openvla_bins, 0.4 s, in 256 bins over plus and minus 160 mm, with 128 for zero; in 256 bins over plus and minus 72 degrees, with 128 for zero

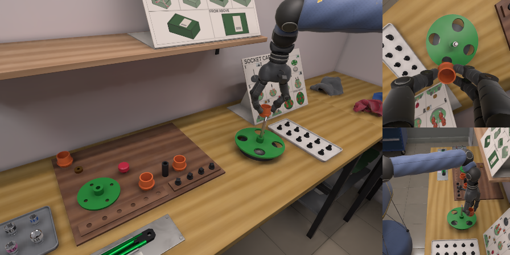R 289 -79 907, -5 84 55, -100 -5 -1, 29, tips 0 -27 176, 15 25 178, -15 24 178. Base. Camera 574, 6 -83 -55

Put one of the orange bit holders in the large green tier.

125 164 151 128 128 128 25 128 128 128 128 128 128 128 128 128 128 128 128
